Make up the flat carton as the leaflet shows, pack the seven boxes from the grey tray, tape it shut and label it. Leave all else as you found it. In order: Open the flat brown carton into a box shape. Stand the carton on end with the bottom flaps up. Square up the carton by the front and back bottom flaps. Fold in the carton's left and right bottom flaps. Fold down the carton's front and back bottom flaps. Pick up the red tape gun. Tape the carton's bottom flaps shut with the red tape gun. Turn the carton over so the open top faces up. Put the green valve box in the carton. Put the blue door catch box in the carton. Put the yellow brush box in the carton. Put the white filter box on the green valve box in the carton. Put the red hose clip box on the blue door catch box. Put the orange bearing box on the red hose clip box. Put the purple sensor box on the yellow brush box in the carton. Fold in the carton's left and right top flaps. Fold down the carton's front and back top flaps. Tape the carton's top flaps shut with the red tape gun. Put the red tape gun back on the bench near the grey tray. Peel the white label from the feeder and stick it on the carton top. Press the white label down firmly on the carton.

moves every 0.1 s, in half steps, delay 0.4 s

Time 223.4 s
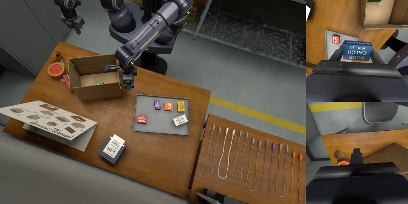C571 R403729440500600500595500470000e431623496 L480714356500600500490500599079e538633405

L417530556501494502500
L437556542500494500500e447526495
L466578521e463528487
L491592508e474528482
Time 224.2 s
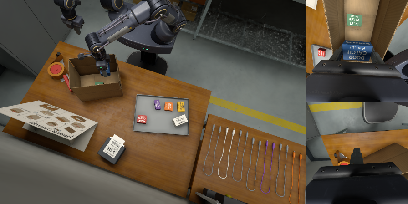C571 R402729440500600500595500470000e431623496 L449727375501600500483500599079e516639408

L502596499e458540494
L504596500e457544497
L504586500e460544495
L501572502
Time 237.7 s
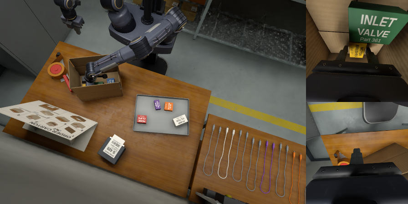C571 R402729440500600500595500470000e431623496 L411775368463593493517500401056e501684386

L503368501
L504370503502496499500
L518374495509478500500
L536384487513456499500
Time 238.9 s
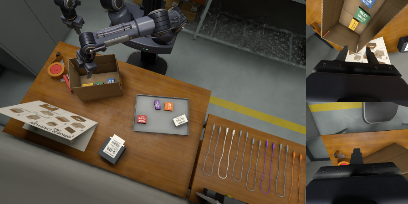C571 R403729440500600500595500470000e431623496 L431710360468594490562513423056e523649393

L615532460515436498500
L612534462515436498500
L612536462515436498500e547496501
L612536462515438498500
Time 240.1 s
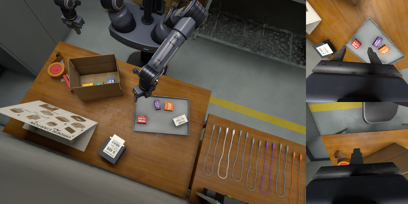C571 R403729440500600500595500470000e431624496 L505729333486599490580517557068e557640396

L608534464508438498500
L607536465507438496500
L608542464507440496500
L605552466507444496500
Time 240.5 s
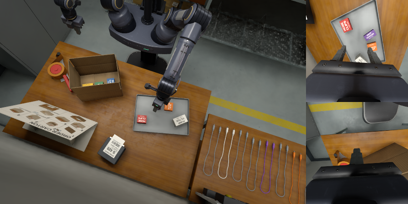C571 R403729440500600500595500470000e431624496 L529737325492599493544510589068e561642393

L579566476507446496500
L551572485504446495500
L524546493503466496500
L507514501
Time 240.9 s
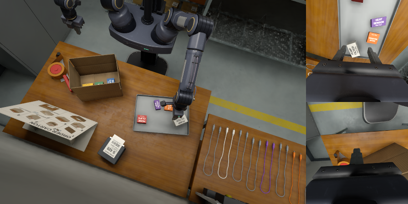C571 R403729440500600500595500470000e431623496 L556747316497600497493502600068e566653385

hold
hold
hold
hold
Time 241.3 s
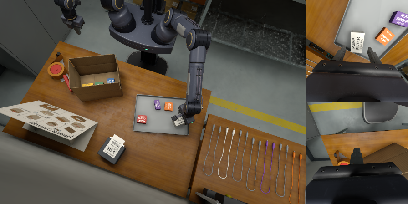C571 R403729440500600500595500470000e431623496 L565759313499600501463499593068e566660380

L498498501
hold
hold
L499498503
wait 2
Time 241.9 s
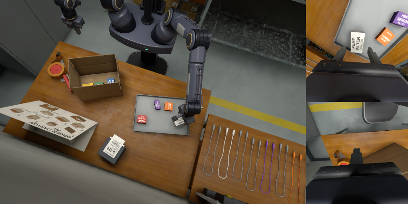C571 R403729440500600500595500470000e431623496 L565759313500600500463500593068e566660380

L499532503
L499564503
L501570502
L500556500
L499542503
L499526503498500501497
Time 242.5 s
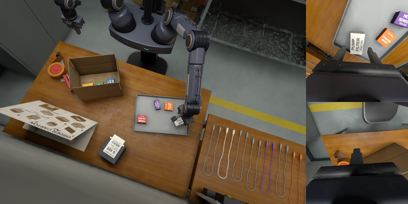C571 R403729440500600500595500470000e431623496 L565766313500600501463499593068e565663378

L501512502
hold
L498498501500500500497
hold
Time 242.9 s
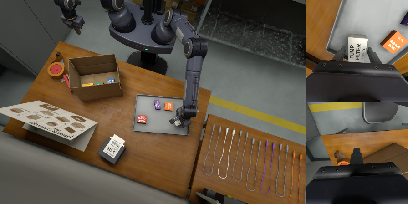C571 R403729440500600500595500470000e431623496 L565775313500600500463499593068e565668375

L499498503500500500497
hold
L501498502500500500497
hold
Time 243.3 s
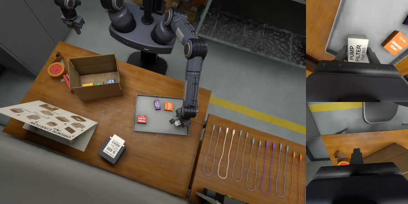C571 R403729440500600500595500470000e431623496 L565776313499600500463500593062e565669375

L501498502500500500497
hold
L499498503499500498497
hold
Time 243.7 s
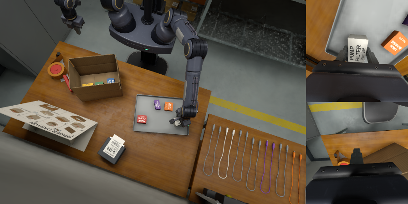C571 R403729440500600500595500470000e431623496 L565776313499600500463500593056e565669375

L499498503500500500497
hold
hold
L500498500
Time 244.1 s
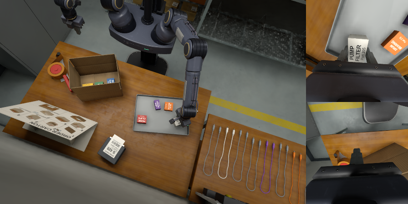C571 R403729440500600500595500470000e431623496 L565776313500600500463500593050e565669375

hold
hold
hold
L501480502e508490507
L501456502
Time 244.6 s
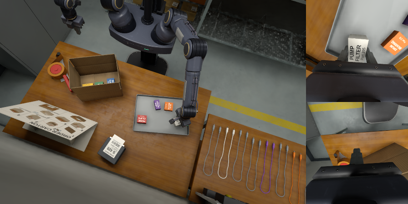C571 R403729440500600500595500470000e431623496 L565776313500600500463500593049e565669375

L501430502
L493414504
L470406512
L443414525
L417424533
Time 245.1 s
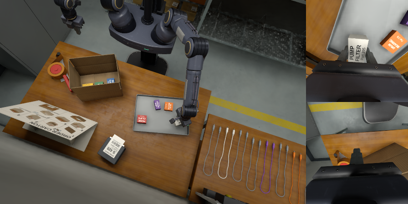C571 R403729440500600500595500470000e431623496 L565772313500600500463500593049e566667376

L401438540
L396450543
L396454543
L396454543501508502500e468474525
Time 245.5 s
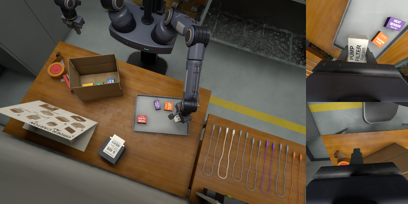C571 R403729440500600500595500470000e431623496 L556751316500600500463500593049e561651385

L393454542501520502500e473478522
L395454541500538504500
L395454541500554504500
L394454544500560504500
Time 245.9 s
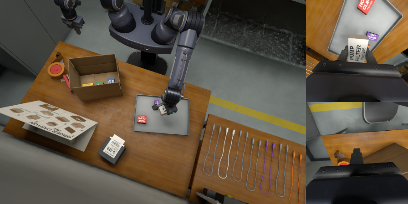C571 R403729440500600500595500470000e431623496 L533740325500600500464500593049e552643392

L394456544499560503500
L395456541499558503500
L396454540499558503500
L397454542499556503500
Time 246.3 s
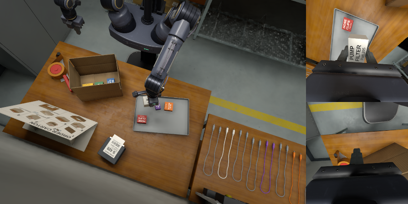C571 R403729440500600500595500470000e431623496 L512732332498600500490500599049e548640395

L396456543498554501500
L396460543498552501500
L391464547498554501500
L392470549497554499500e433528499
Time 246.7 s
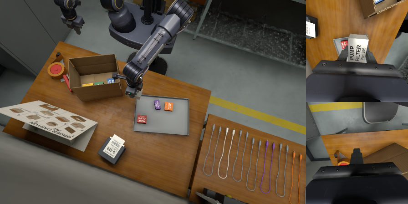C571 R403729440500600500595500470000e431623496 L489722341496600501534500594049e540639397

L393476551497554499500
L398488551499552498500
L403500552499550498500
L413526549496550497500
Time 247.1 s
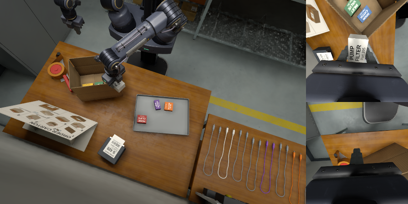C571 R403729440500600500595500470000e431623496 L465713350496600501569502572049e528642398

L430554539496548497500
L460580523499532498500
L490594506
L503600501499500503500
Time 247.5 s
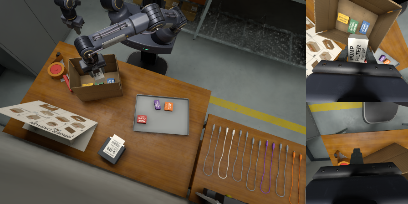C571 R402729440500600500595500470000e431623496 L441711361499600501592501539049e511650399

L505600502
L503600501
L503598501
L503586501e489540481
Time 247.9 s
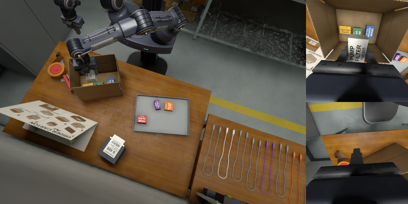C571 R402729440500600500595500470000e431623496 L431729366501600500599499516049e501659398

L504578503
L503558501
L503542501
L503526501
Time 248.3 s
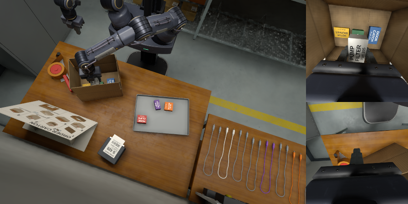C571 R402729440500600500595500470000e431623496 L431749366500600500599500517049e500665396

L503514501500500500512
hold
hold
hold
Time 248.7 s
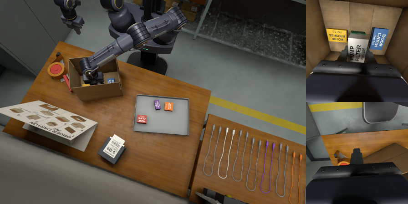C571 R402729440500600500595500470000e431623496 L431763366500600500599500517049e498671394

L501498502
hold
hold
hold
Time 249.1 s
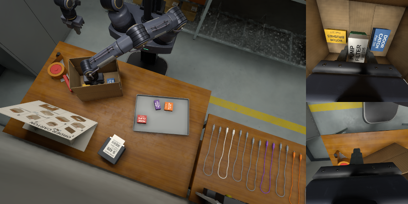C571 R402729440500600500595500470000e431623496 L431765366500600500599500517059e497673393

hold
hold
L505498502
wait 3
L503472501
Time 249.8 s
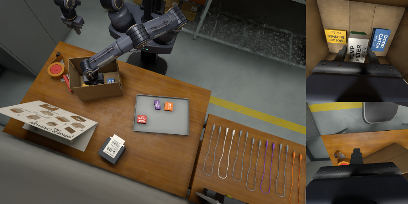C571 R402729440500600500595500470000e431623496 L431765366500600500599500517061e497673393

L503440501
L504402503
L504376503
L503364501
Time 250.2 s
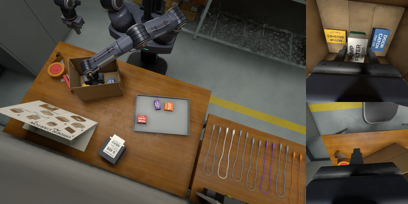C571 R402729440500600500595500470000e431623496 L432763366500600500599500517061e498671394

L501362502500498500500
L503374496500490500500
L500386488500480500500
L501420465500470500500
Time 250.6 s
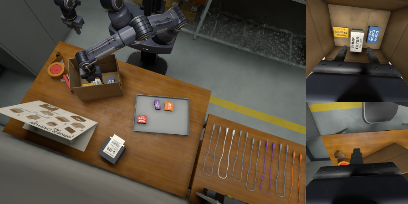C571 R403729440500600500595500470000e431623496 L432742366500600500599500517061e501663396

L499456445500466500500
L516484434500464500507
L547516432500466500500
L575538433500466500500
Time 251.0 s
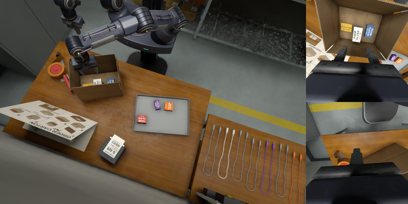C571 R403729440500600500595500470000e431623496 L432716364499600500596501527061e502656401

L590548440500468500500e573476459
L593550453500468500500
L594550454500466500500
L595550453500462500500
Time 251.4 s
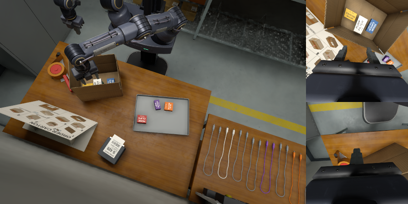C571 R402729440500600500595500470000e431623496 L438715350500600500586500551061e500663397

L597550452500462500500
L595550453500464500500
L594550454500464500500
L594550454498464501500
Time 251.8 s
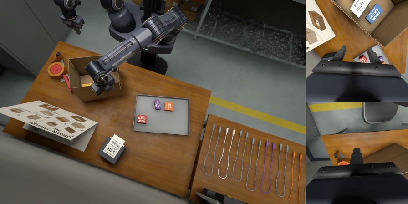C571 R402729440500600500595500470000e431623496 L460728337500600500567500574068e518656389

L595548453498464501500
L594552454500464500500e543522474
L588560457500468500500e537530472
L575568462500470500500e526534474
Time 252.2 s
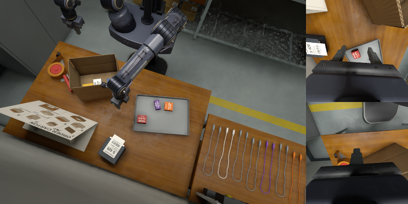C571 R403729440500600500595500470000e431623496 L478738328500600500547500588068e526656385

L556576473500468500500e513540474
L532568484500472500500e504538479
L513536495499486498500
hold
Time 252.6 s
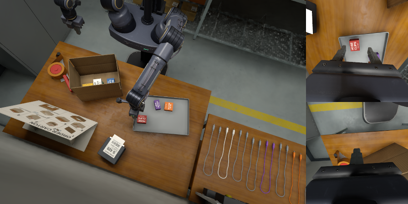C571 R403729440500600500595500470000e431624496 L498750318499600500523500597068e536660380

hold
hold
hold
hold
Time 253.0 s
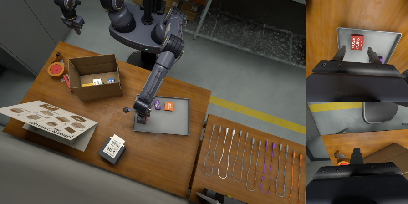C571 R403729440500600500595500470000e431623496 L504762315500600500507500600068e537667376

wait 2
L500532500
L500562500
L500572500
L500558500
L501544502
L501526502498500501497
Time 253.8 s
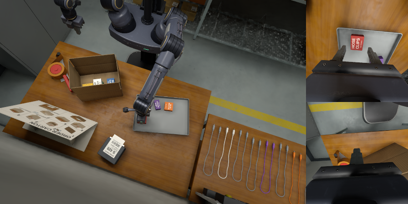C571 R403729440500600499595500470000e431623496 L503764315500600500507500600068e537668376

L501510502
hold
L501500502
hold
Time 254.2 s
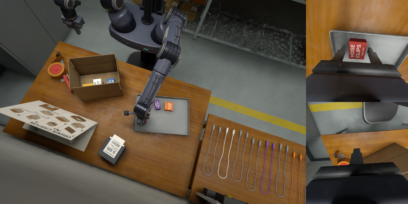C571 R403729440500600500595500470000e431623496 L503778315500600500507500600068e535676373

L501498502500500500497
hold
L501498502500500500497
hold
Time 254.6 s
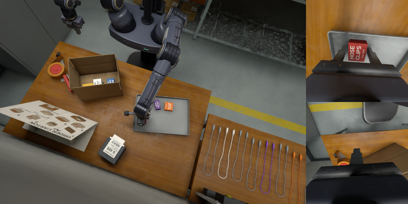C571 R403729440500600500595500470000e431623496 L503779315500600500507500600065e535677372

L501498502500500500497
hold
L501498502500500500497
hold
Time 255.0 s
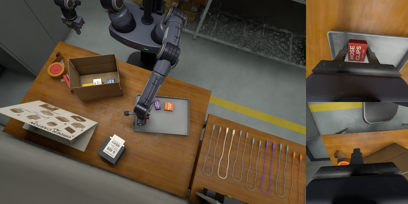C571 R403729440500600500595500470000e431623496 L503779315500600500507500600059e535677372

L501500502500500500497
hold
L503498501500500500497
hold
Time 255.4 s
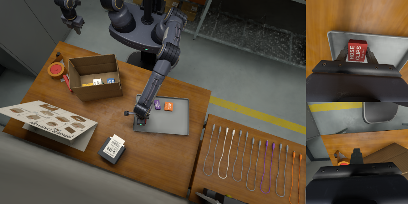C571 R403729440500600500595500470000e431623496 L503779315500600500507500600053e535677372

hold
L501498502
hold
hold
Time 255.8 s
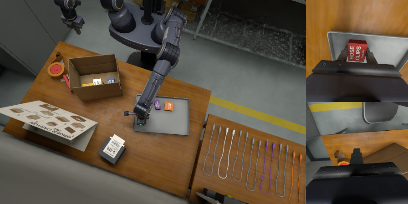C571 R403729440500600500595500470000e431623496 L503779315500600500507500600049e535677372

L501478502
L501456502
L501430502
L500414504
L494396510500496500500
L487388519501492502500e509440529
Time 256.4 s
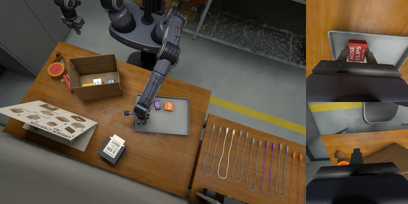C571 R403729440500600500595500470000e431623496 L503777315500600500507500600049e535676373

L478386526501492502500e507440533
L475392533500494500500e501446534
L469392538500494500500
L466396542500494500500
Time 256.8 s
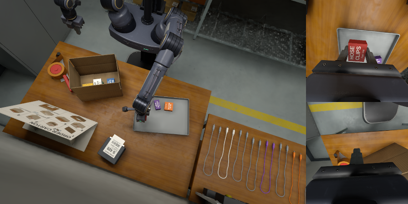C571 R403729440500600500595500470000e431623496 L502757316500600500505500600049e536665377

L461404549500494500500
L453412559500494500500
L444430568502492499500
L435448576502492499500
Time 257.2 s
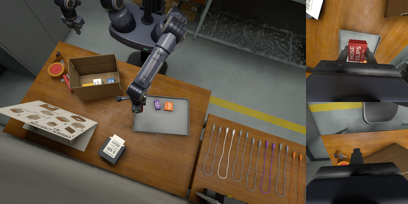C571 R403729440500600500595500470000e431623496 L496733323499600500500500600049e537652385

L428470584500494500500
L427486587500494500500
L426494590500494500500
L425498588500494500500e469490527
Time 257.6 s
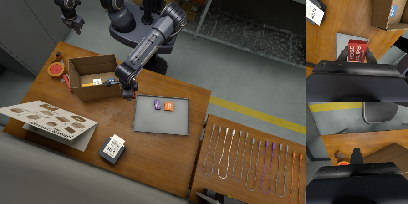C571 R403729440500600500595500470000e431623496 L484716337500600500495500600049e534643395

L425500591501492502500e466494526
L427504587501492502500e460498527
L436528577500492500500e457506522
L448556563500494500500
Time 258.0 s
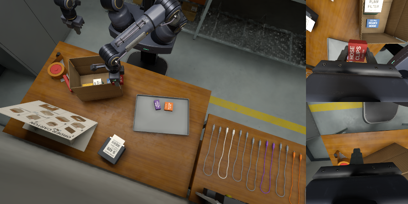C571 R403729440500600500595500470000e431623496 L468713355500600500490500600049e528638403

L473582534
L494596510
L503604501
L503606501
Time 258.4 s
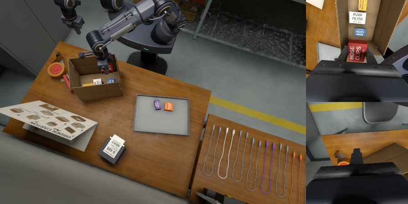C571 R402729440500600500595500470000e431623496 L452718373500600500484500599049e520637409

L503606501e458536491
L503602501e449536503
L503590501e456538499
L503576501
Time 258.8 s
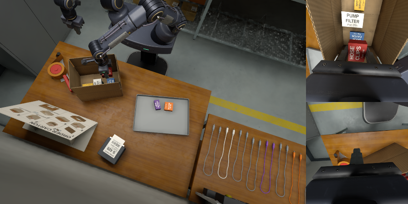C571 R403729440500600500595500470000e431623496 L450739375500600500484500599049e512642407

L504560500
L503542501
L501526502e482514505
L501512502498498501512e484506512
